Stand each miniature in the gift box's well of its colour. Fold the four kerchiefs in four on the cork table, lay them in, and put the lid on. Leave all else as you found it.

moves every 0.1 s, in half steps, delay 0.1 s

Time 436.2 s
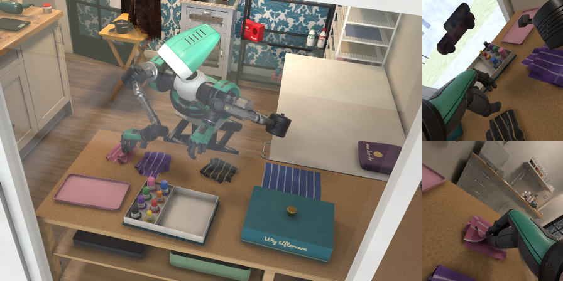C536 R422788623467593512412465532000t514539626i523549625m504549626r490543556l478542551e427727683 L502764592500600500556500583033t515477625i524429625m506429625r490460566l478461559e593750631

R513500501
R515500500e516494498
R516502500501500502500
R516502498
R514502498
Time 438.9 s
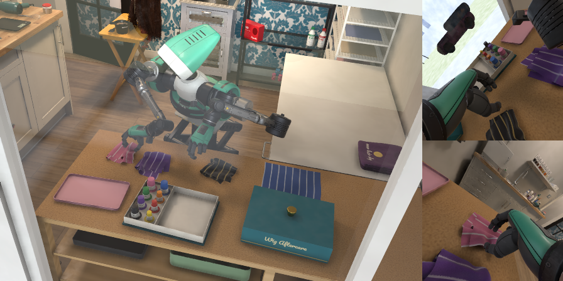C536 R429782623472596509409471531034t515522624i523571625m507572625r490540566l478539560e429723683 L502764592500600500556500583033t515477625i524429625m506429625r490460566l478461559e593751630

R480470503497482480500e442494529
R478476504497478482500e451482534
R474476503497478482500e460468542
R472474504497478482500e462468544
R469472502497478482500
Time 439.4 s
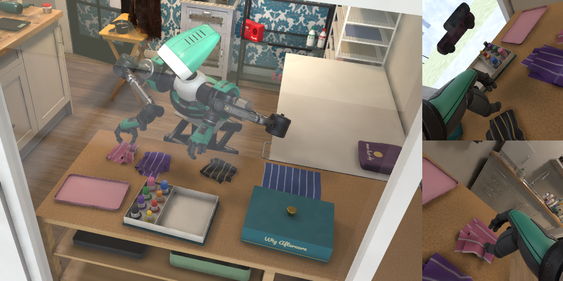C536 R423775623487599503402487515034t515522624i523571625m507572625r490540566l479539560e416718692 L502764592500600500556500583033t515477625i524429625m506429625r490460566l478461559e593751631

R472476504498480484500
R476480503498482486500
R482486501497486490500
R488490501498490492500
R494494502
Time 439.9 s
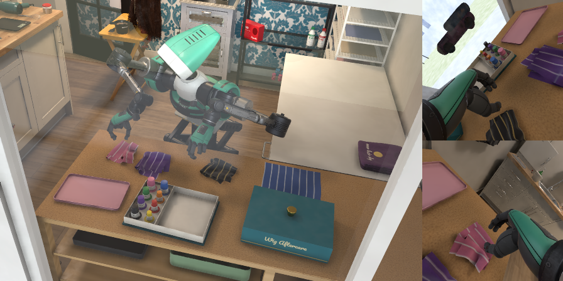C536 R417771623498600500400498500034t515522624i523571625m507572625r490540566l479539560e407715700 L502764592500600500556500583033t515477625i524429625m506429625r490460566l478461559e593750631

hold
hold
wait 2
R504506505500506500500t500494500i500506500m500506500
R509514510501512502500t500493500i500507500m500507500
R513526517501520502500
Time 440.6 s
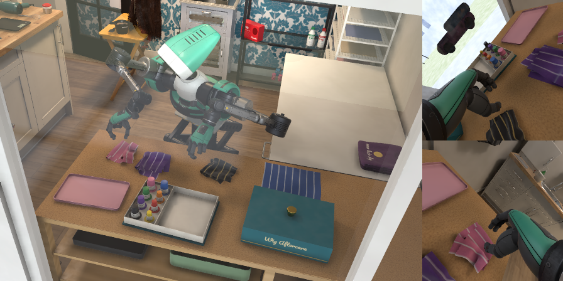C536 R417770624500600500400500500037t515521624i523572625m507573625r490540566l479539560e406715702 L502764592500600500556500583033t515477625i524429625m506429625r490460566l478461559e593750631

R516530520501524504500
R517534522501526504500
R517534522501528504500
R517536522501528502500e510510485
R514538519501524502500e510510485
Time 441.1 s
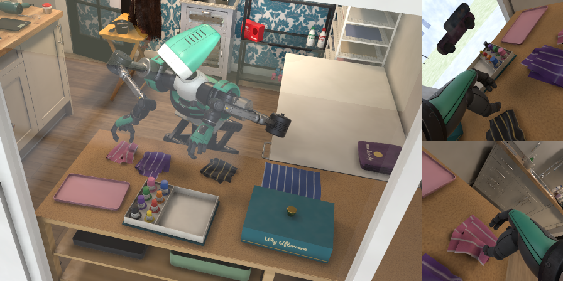C536 R421778629497600500402497520048t515515624i523578625m507578625r490540566l479539560e408718698 L502764592500600500556500583033t515477625i524429625m506429625r490460566l478461559e593750631

R510540512501514502500
R504540507
R501538504
R501534502
R500526500
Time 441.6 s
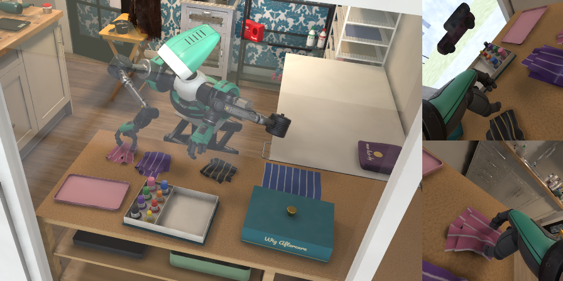C536 R423788632496600501405496531048t515515624i523578625m507578625r490540566l479539560e409722695 L502764592500600500556500583033t515477625i524429625m506429625r490460566l478461559e593750631

R500518500
R500510500
hold
hold
R499500502t500497500i500503500m500502500
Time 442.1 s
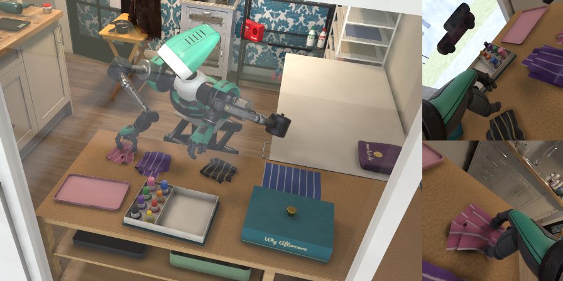C536 R423792631496600501405496531048t515515624i523578625m507579625r490540566l479539560e408724694 L502764593500600500556500583033t515477625i524429625m506429625r490460566l478461559e593750631

R497500503t500490500i500508500m500508500
R495500504t500483500i500513500m500513500
R492500502t500478499i500514500m500515500
R492500502t500482499
R494500502t500492499
